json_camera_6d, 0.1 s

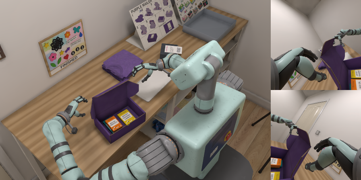R 18 -66 1377, -62 72 31, -77 -48 -42, 50, tips 13 8 105, 18 71 105, 4 71 105. L -242 84 1237, 46 10 88, -12 99 -6, 50, tips 13 -7 105, 18 -70 105, 4 -70 106. Base. Camera 1974, 0 -68 -73
{"right": {"position": [0.018, -0.066, 1.377], "rotation": [0.154, 0.497, -0.854, -0.768, -0.484, -0.420], "gripper": 0.050, "thumb": [0.013, 0.008, 0.105], "index": [0.018, 0.071, 0.105], "middle": [0.004, 0.071, 0.105]}, "left": {"position": [-0.242, 0.084, 1.237], "rotation": [0.881, 0.076, -0.467, -0.116, 0.992, -0.056], "gripper": 0.050, "thumb": [0.013, -0.007, 0.105], "index": [0.018, -0.070, 0.105], "middle": [0.004, -0.070, 0.106]}, "base": [0.000, 0.000, 0.000]}

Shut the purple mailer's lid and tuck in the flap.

{"right": {"position": [0.014, -0.068, 1.380], "rotation": [0.129, 0.366, -0.922, -0.810, -0.497, -0.311], "gripper": 0.050, "thumb": [0.013, 0.008, 0.105], "index": [0.018, 0.071, 0.105], "middle": [0.004, 0.071, 0.105]}, "left": {"position": [-0.245, 0.080, 1.240], "rotation": [0.843, -0.047, -0.537, -0.042, 0.987, -0.152], "gripper": 0.051, "thumb": [0.013, -0.007, 0.105], "index": [0.018, -0.071, 0.106], "middle": [0.004, -0.071, 0.106]}, "base": [0.000, 0.000, 0.000]}
